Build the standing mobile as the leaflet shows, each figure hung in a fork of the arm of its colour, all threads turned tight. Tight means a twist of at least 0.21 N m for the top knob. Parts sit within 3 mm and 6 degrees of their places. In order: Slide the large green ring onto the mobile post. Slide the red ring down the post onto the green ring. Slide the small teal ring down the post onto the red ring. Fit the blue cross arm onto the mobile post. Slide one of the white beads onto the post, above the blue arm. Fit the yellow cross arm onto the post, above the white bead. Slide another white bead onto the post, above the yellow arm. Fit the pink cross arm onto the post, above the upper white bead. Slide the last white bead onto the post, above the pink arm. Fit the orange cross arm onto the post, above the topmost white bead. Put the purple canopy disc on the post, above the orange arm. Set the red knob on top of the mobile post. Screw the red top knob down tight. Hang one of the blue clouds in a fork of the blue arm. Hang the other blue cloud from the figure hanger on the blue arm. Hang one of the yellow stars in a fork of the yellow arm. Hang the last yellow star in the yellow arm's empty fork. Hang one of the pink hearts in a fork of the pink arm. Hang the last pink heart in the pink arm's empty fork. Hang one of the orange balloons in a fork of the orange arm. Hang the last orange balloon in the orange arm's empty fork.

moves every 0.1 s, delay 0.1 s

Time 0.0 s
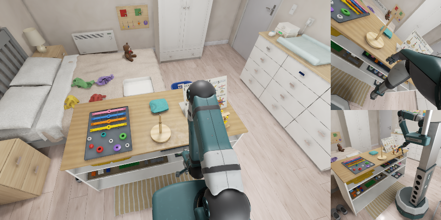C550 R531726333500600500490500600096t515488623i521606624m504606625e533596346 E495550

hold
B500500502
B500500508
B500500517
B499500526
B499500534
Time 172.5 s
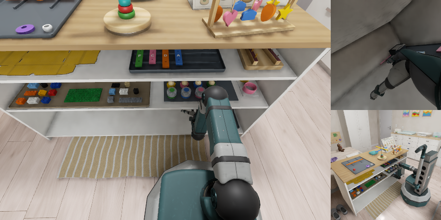C555 R543714405444527578580495560070t515488623i515602625m506544574e550616343 E505555

R500527500e500527500
R500527500e500527500
R500524500e500524500
R500523500e500523500
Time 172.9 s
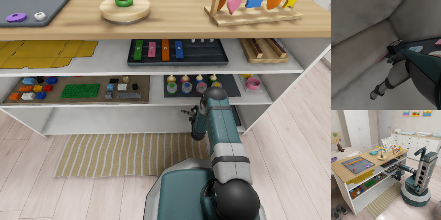C555 R543715405444527578580495560070t515488623i515602625m506544574e550617343 E505555

R500521500e500521500
R500520500e500520500
R500518500e500518500
R500514500e500514499
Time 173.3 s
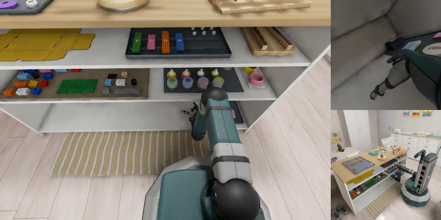C555 R543716404444527578580495560070t515488623i515602625m506544574e550618343 E505555

Re500507499
Re500502499
Re500500499
Re500501499
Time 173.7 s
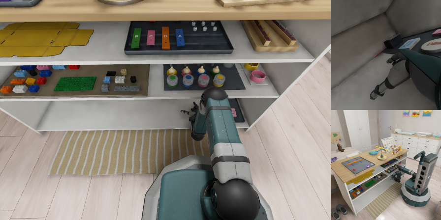C555 R543716405444527578580495560070t515488623i515602625m506544574e550617343 E505555

Re500501499
hold
hold
R501500508501500502500
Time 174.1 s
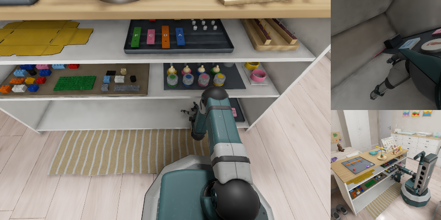C555 R543714404444527578580495560070t515488623i515602625m506544574e550616343 E505555

R501500517502501503500
R501500522502501504500
R501499523502501505500
R502500523503501505500
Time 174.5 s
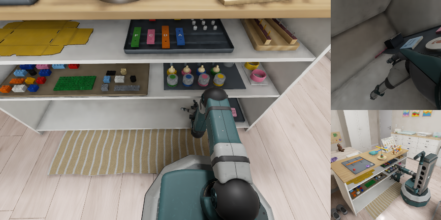C555 R543714410443524579581497559070t515488623i515602625m506544574e550618343 E505555

R502500522503501504500
R502499522502501503500
R502499523502501503500
R502499523
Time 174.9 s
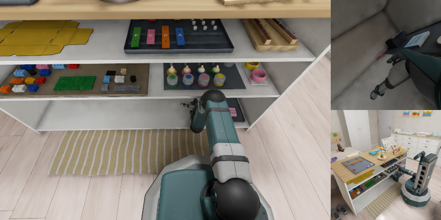C555 R544714420443517580581499558070t515488623i515602625m506544574e550621343 E505555

R502499523501500501500
R502499523
R502500523
R502499523501500500500
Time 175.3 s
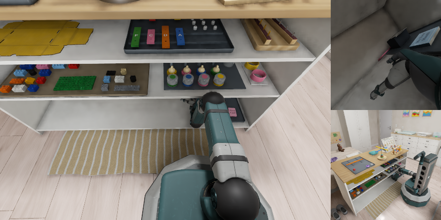C555 R544713429443515581582500558070t515488623i515602625m506544574e550625343 E505555

R502499523
R502500523
R500500501
hold
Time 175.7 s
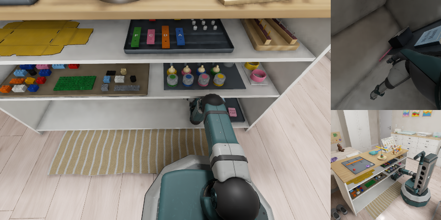C555 R544713434443514581582500558070t515488623i515602625m506544574e550627342 E505555

hold
hold
hold
B498500500
B490500500
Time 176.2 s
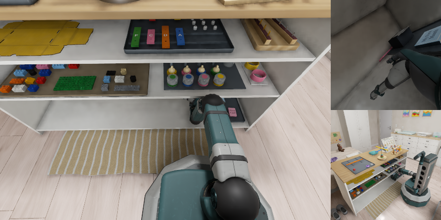C555 R544713435443514581582500558070t515488623i515602625m506544574e550628342 E505555

B479500500
B476500501
B485500501
R500500500
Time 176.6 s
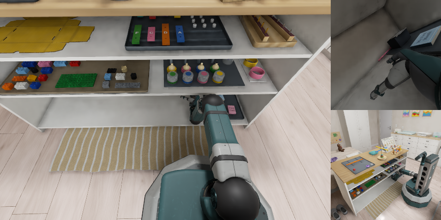C555 R544713435443514581582500558070t515488623i515602625m506544574e550628343 E505555

hold
hold
hold
R500499509500500501500
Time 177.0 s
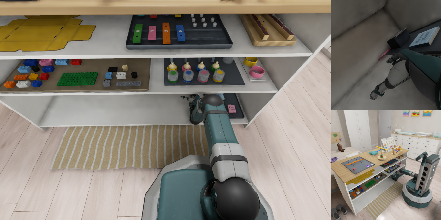C555 R544713435443514581582500558070t515488623i515602625m506544574e550627342 E505555

R501499519501500502500
R501498525501500502500
R502499526501500502500
R502498527501500503500
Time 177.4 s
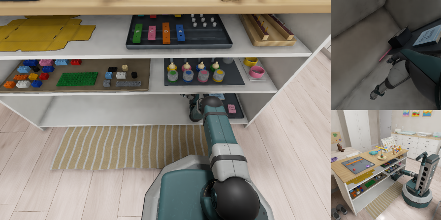C555 R544713441442512581582501558070t515488623i515602625m506544574e550631342 E505555

R503499527501500503500
R503498528501500503500
R502498527501500502500
R502499524501500502500
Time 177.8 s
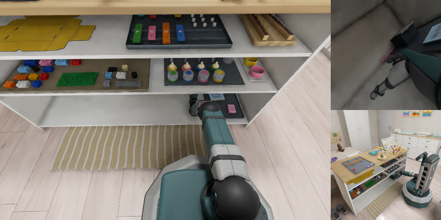C555 R545712452442508581582503558070t515488623i515602625m506544574e550639340 E505555

R502499520501500502500
R502500511
R502500504
hold
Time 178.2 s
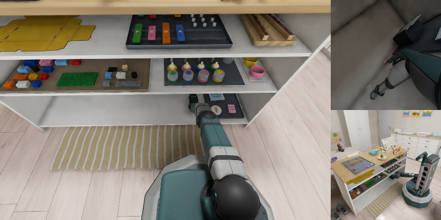C555 R545712460442506581582504558070t515488623i515602625m506544574e549650337 E505555

hold
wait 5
R501500500500500500500
Ri502504499m499501511
Ri504504499m498512532
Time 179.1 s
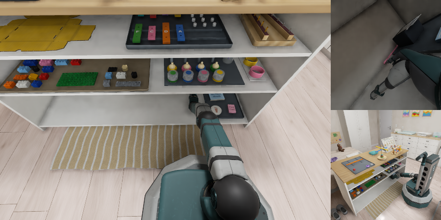C555 R545712461442506582582504557070t515488623i515602625m506544574e550650337 E505555

Ri505503499m498541547
Ri504501500m499554539
Rm500545519
Rm500528503
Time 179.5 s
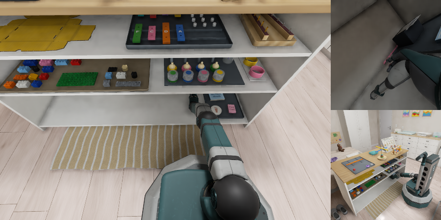C555 R545712461443506582582504557087t515488623i520603625m504577622e550651337 E505555

Rm500514499
hold
hold
R501501502
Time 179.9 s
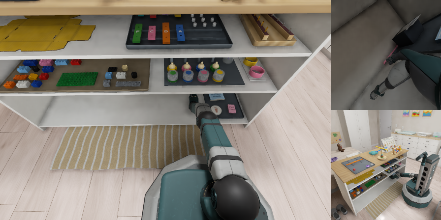C555 R545712461443506582582504557096t515488623i521605624m504606625e550651337 E505555

R502503504
R502505504
R502504503500500500500
hold
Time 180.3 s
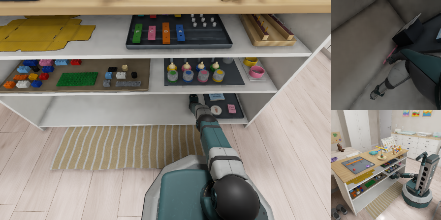C555 R546713462443506582582504557096t515488623i521605624m504606625e550656334 E505555

hold
R501500500
hold
hold
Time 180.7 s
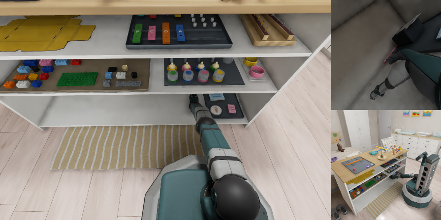C555 R546713462443506582582504557096t515488623i521605624m504606625e550658333 E505555

R500500500
R500501500
R500502500
hold
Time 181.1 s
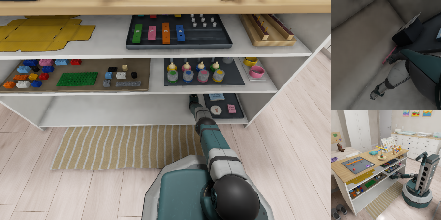C555 R546713462443506582582504557096t515488623i521605624m504606625e550659332 E505555

hold
R500499501
Re500514492
Re500513492
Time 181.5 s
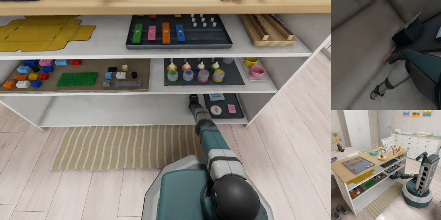C555 R546714462443506582582504557096t515488623i521605624m504606625e550661331 E505555

Re500512493
Re500512493
Re500512493
Re500512493
Re500512493
Re500512493
Re500512493
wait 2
B502500500
B503500500
B504500500
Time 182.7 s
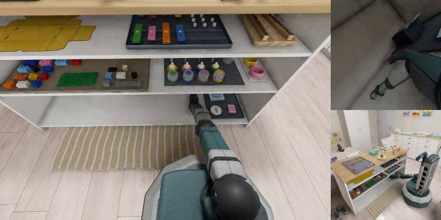C555 R546714462443506582582504557096t515488623i521605624m504606625e550662331 E505555

B504500500
B505500500
B506500500
B507500500
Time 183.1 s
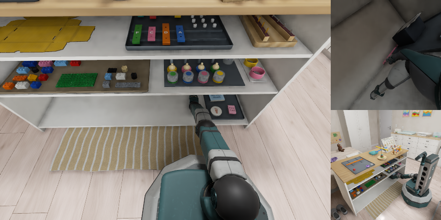C555 R546714462443506582582504557096t515488623i521605624m504606625e550662331 E505555

B508500500
B508500500
B508500500
B509500500
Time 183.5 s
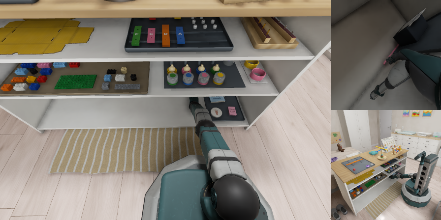C555 R546714462443506582582504557096t515488623i521605624m504606625e550662331 E505555

B510500500
B511500500
B511500500
B511500500
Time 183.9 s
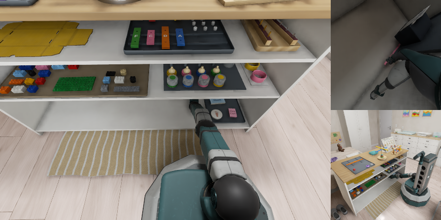C555 R546714462443506582582504557096t515488623i521605624m504606625e550662330 E505555

B511500500
B511500500
B511500500
B512500500
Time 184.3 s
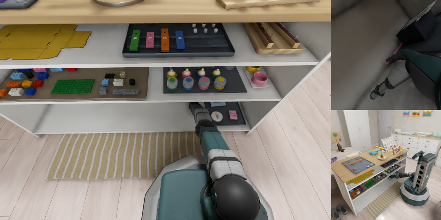C555 R546714462443506582582504557096t515488623i521605624m504606625e550662330 E505555

B512500500
B512500500
B511500500
B511500500
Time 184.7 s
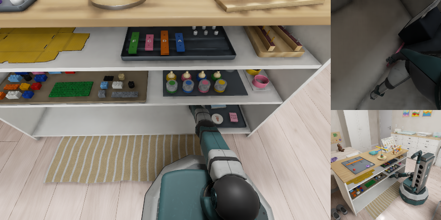C555 R546714462443506582582504557096t515488623i521605624m504606625e550662330 E505555

B510500500
B510500500
B510500500
B510500500
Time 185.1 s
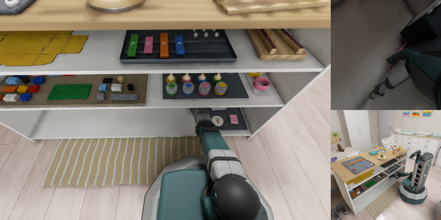C555 R546714462443506582582504557096t515488623i521605624m504606625e550662331 E505555

B509500500
B508500500
B507500500
B507500500
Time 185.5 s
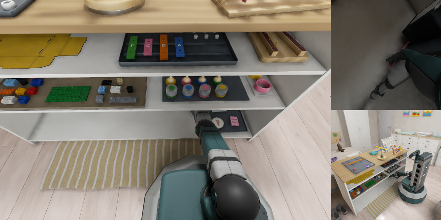C555 R546714462443506582582504557096t515488623i521605624m504606625e550662331 E505555

B506500500
B505500500
B504500500
B504500500
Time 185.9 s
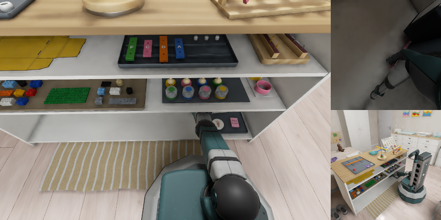C555 R546714462443506582582504557096t515488623i521605624m504606625e550662331 E505555

hold
B502500500
hold
hold
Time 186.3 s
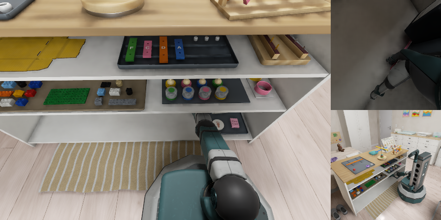C555 R546714462443506582582504557096t515488623i521605624m504606625e550662331 E505555

hold
R502497501
R504495501501501500500
hold
hold
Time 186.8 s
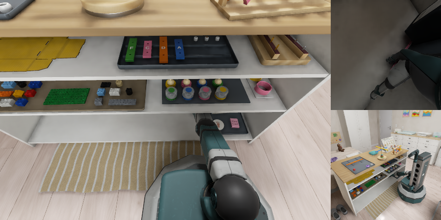C555 R547712463443505582582504557096t515488623i521605624m504606625e550660332 E505555

R500499500500500500500
hold
hold
hold
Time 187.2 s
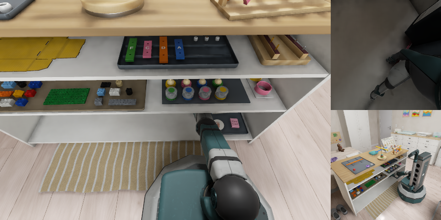C555 R547712463443505582582504557096t515488623i521605624m504606625e550659333 E505555

hold
B498500500
B494500500
B492500500
hold
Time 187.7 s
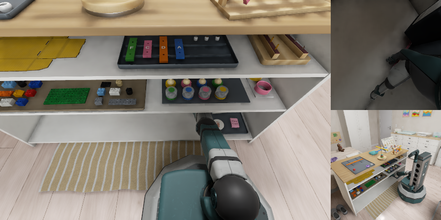C555 R547712463443505582582504557096t515488623i521605624m504606625e550659332 E505555

hold
hold
hold
hold
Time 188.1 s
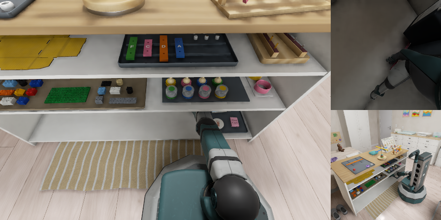C555 R547712463443505582582504557096t515488623i521605624m504606625e550659333 E505555

R500501501499500500500
R500502502498500500500
R500503502497500500500
R500502501
R501502500498500500500
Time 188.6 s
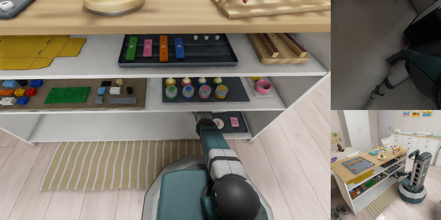C555 R547713463443507582582505557096t515488623i521605624m504606625e550660332 E505555

R501503500
R500501501499500500500
R500502500
R500501500
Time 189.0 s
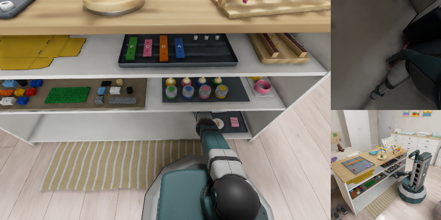C555 R547714463443509582582506556096t515488623i521605624m505606625e550660332 E505555

R500502500499500500500
Rm499500500
R500502499
R500502499499500501500
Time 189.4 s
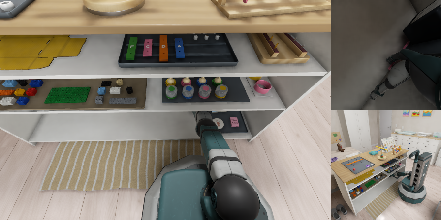C555 R547714464443509582582506556096t515488623i521605624m505607625e550660332 E505555

hold
R500500500500500500500m498500500
Rm497499500
hold
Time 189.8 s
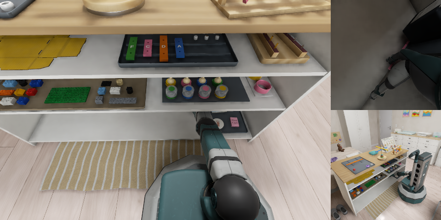C555 R547714463443509582582507556096t515488623i521605624m505607625e550659332 E505555

hold
hold
hold
R499501500498500501500
R497502500
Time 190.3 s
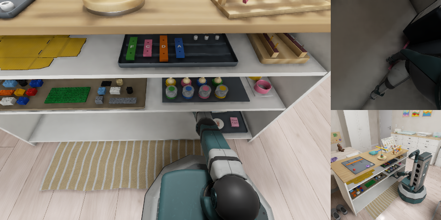C555 R547714463443509582582506556096t515488623i521605624m504606625e550659332 E505555

R495502500499499501500
R493502499
R491499500
R490499500500499500500
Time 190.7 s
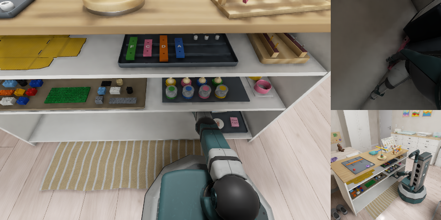C555 R545715463442510581582508557096t515488623i521605624m503606625e550658333 E505555

R488500500500498500500m500500501
R488500500
R488500500500498500500m501500500
R488500500m501500500
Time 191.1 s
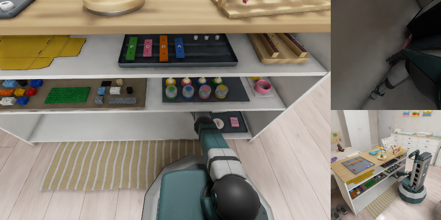C555 R541715463441510580580507559096t515488623i521605624m503606626e548658333 E505555

R488499500500498500500
R490500500
R493500500
R496500500
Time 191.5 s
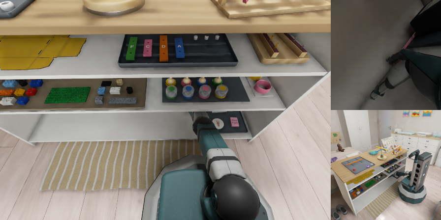C555 R536715463439510579579507561096t515488623i521605624m504606626e546658333 E505555

R498499500
R499500500500500500500
hold
hold
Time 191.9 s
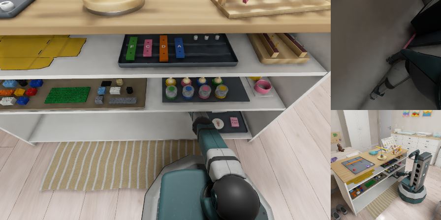C555 R536715463439510578579507561096t515488623i521605624m504606626e546658333 E505555

R501496500501500500500
R502493501503500500500
R507492502503501500500
R512497500502502500500
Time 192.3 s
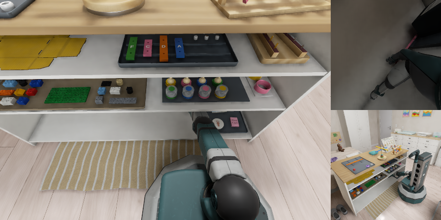C555 R536713463439508579579506561096t515488623i521605624m504606626e546657333 E505555

R516497501501502500500
R515500500500502500500
R512502500499502500500
R509501500
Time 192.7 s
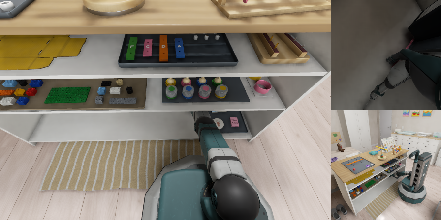C555 R542712464441508580581505559096t515488623i521605624m504606626e548658333 E505555

R504503500499501500500
hold
R500500500
hold
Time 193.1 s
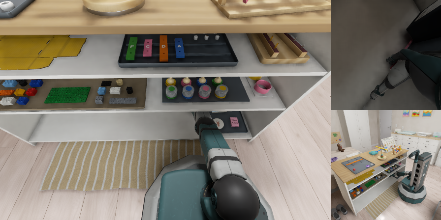C555 R544713464442508581581506558096t515488623i521605624m504606626e549658333 E505555

hold
hold
R499501500499500500500
R499502501498500500500
R499503501
